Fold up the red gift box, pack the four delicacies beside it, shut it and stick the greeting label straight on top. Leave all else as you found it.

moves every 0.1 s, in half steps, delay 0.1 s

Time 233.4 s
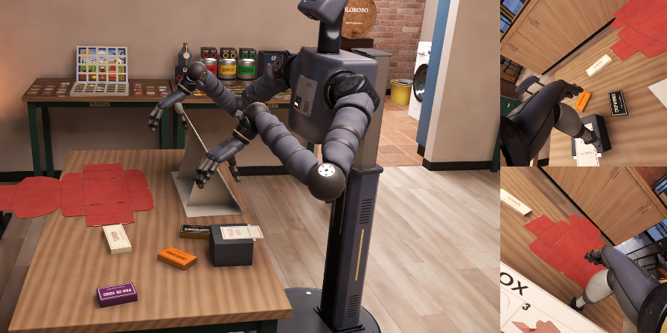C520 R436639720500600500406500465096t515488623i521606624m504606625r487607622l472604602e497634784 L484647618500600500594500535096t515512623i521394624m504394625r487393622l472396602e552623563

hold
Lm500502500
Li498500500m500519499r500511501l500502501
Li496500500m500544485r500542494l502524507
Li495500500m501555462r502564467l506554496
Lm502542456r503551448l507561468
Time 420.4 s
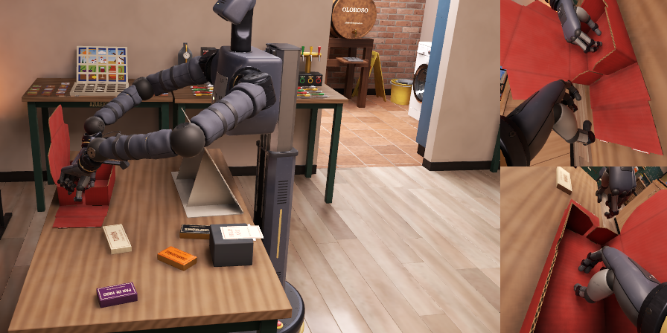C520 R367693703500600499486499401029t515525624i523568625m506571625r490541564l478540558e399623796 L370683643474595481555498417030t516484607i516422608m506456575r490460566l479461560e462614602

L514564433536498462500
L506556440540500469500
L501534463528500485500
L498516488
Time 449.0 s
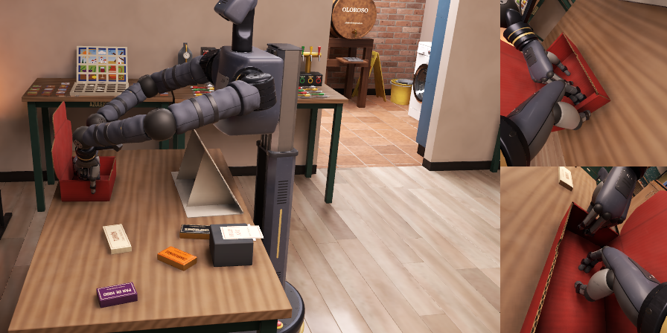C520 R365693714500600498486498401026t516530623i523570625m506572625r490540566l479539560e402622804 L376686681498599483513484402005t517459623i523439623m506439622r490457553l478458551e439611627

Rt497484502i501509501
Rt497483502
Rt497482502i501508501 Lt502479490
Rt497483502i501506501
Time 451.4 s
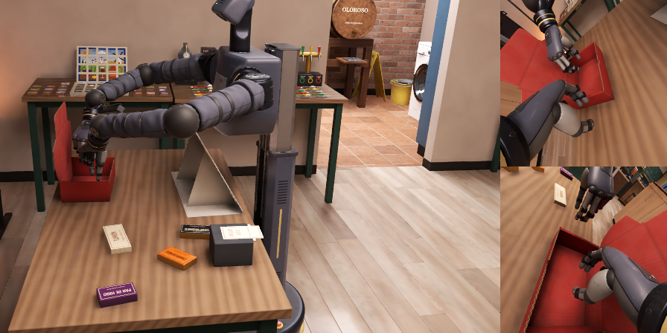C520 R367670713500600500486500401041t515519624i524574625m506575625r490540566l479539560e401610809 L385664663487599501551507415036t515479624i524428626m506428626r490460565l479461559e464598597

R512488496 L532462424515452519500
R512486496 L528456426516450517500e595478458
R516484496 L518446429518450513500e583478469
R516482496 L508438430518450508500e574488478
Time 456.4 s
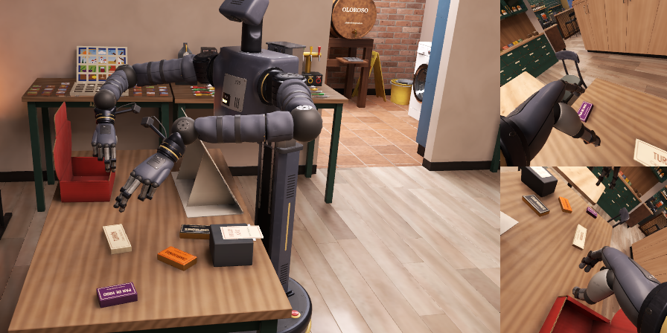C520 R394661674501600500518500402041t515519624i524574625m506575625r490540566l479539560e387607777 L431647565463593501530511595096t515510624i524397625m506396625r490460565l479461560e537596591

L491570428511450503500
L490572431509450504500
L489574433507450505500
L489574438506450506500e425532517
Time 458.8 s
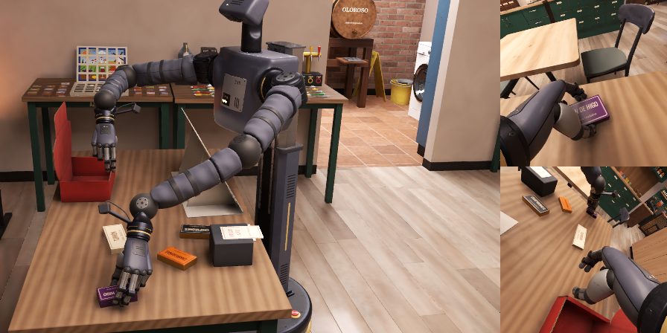C520 R393661674501600500518500402041t515519624i524574625m506575625r490540566l479539560e387607777 L426692538461591484461500592058t515489624i524417625m506415625r490460565l479461560e502620604

Lt500501500i500505500m500505500
Li500501500m500505500
Lm500505500
Li500499500m500505500
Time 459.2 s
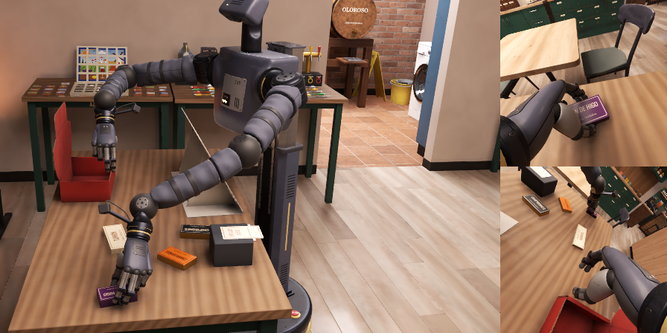C520 R393661674501600500518500402041t515519624i524574625m506575625r490540566l479539560e387607777 L426692538461591484461500592055t515490624i524420625m506420625r490460565l479461560e502620604

Lt500496500i500501500m500501500
Lt500491500i499504500m500502500r500500499l500500499
Lt501485499i499507499m500504499r500500497l501500497
Lt501486499m500506498
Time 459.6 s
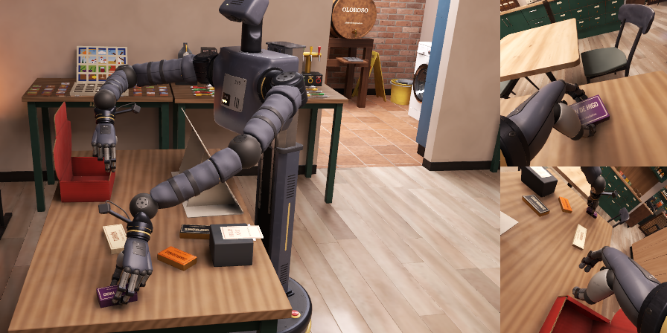C520 R393661674501600500518500402041t515519624i524574625m506575625r490540566l479539560e387607777 L426692538461591484461500592052t515488624i524421625m506421625r490460564l479461559e502620604

Lt501486498i500507499m500508498r500500497l501499497
Lt501487499r500500497l501500497
Lt500487499
Li499507500r500500497l500500498
hold
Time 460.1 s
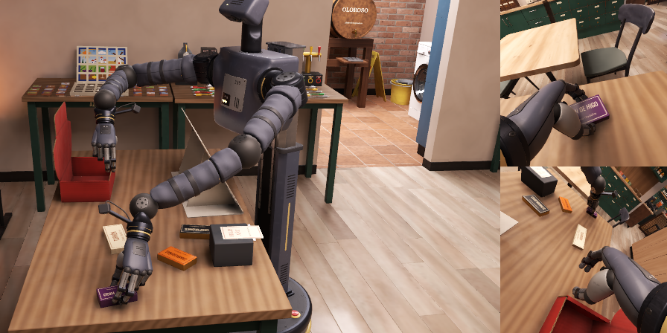C520 R393661674501600500518500402041t515519624i524574625m506575625r490540566l479539560e387607777 L426692538461591484461500592050t515487624i524422625m506422625r491460560l479461554e502620604

Lr499499497l500500498
hold
Ll500499498
L500494500
L501468502r500499499
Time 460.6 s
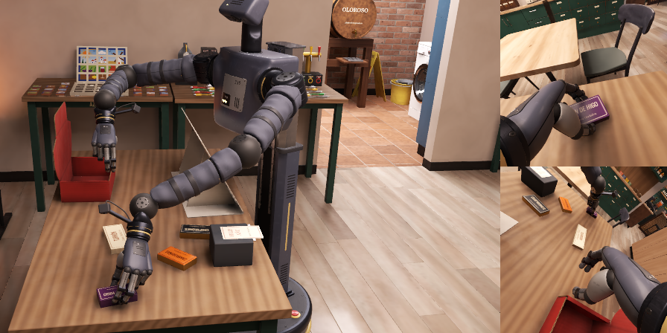C520 R393661674501600500518500402041t515519624i524574625m506575625r490540566l479539560e387607777 L426692538461591484461500592050t515487624i524422626m506422625r490459557l479460552e502620604

L505438504e529462473
L511414512r500498499l500499499e541452467
L517410518e549452469
L511442512
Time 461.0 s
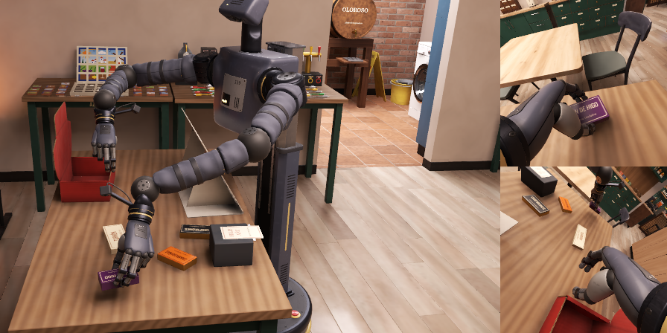C520 R393661674501600500518500402041t515519624i524574625m506575625r490540566l479539560e387607777 L428675540461591483461500592050t514487624i524422626m506422625r490458556l478459551e510611598

L505482504
L498500501
hold
hold
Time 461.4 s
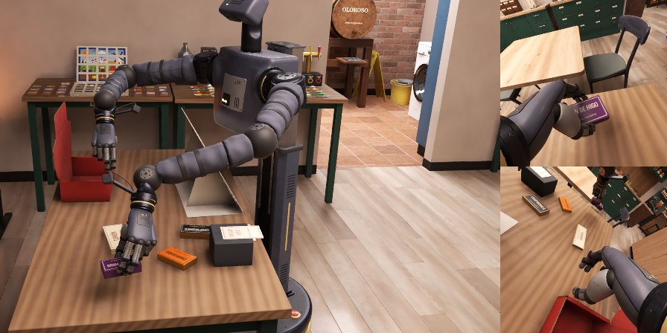C520 R393661674501600500518500402041t515519624i524574625m506575625r490540566l479539560e387607777 L428673541461591484461500592050t514487624i524422626m506422625r490457556l478458551e511609597

hold
B500500497
B500500488
B500500474
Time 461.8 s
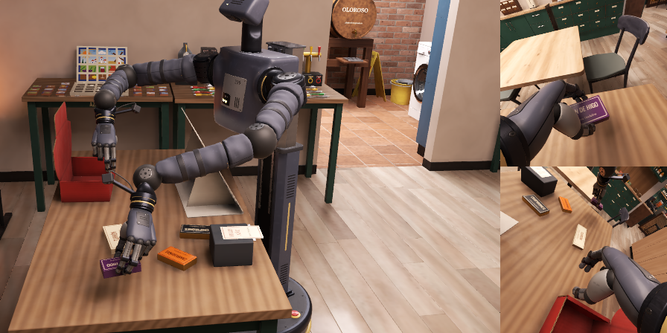C520 R393661675501600500517500401041t515519624i524574625m506575625r490540566l479539560e388607778 L426673542461591484462500593050t514487624i524422626m506422625r490457556l478458551e510609597

R497500504 L497498504 B500500460
L496496505 B500500448
R498500505 B500500439
L497498504 B500500433
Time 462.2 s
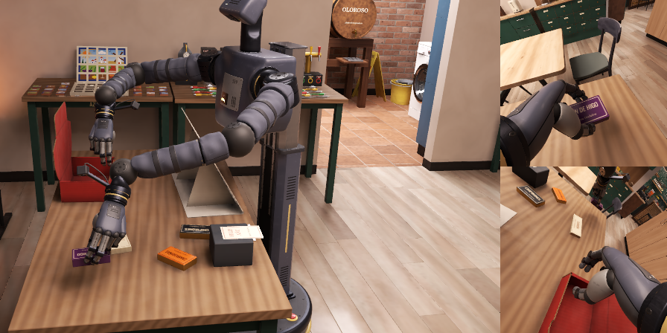C520 R386661695501600500502500400041t515519624i524574625m506575625r490540566l479539560e396607797 L399673558459591490477500597050t514487624i524422626m506422625r490457556l478458551e490609600

B500500429
Lt502486498i500506499m500506499 B500500426
L500498500500502500500 B500500426
B500500429
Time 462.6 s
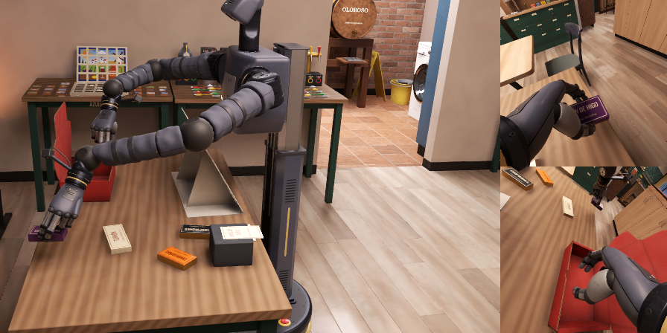C520 R382661724501600500480500402041t515519624i524574625m506575625r490540566l479539560e415607822 L363673588458591500499500600050t515487624i524422625m506422625r490457556l478458551e462610609

B500500436
B500500444
L504500498 B500500453
L503500496 B500500465
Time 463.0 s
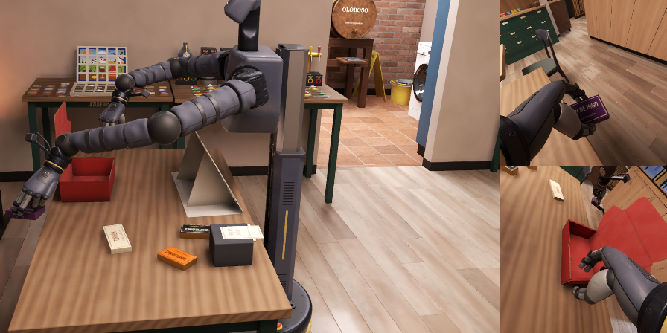C520 R383661748501600500463500407041t515519624i524574625m506575625r490540566l479539560e432607838 L341673617459591507517500599050t515486624i524422625m506421625r490457556l478458551e441610620

L503498496 B500500478
R501498497 L503498496
R500498496 L502500495
L503500496
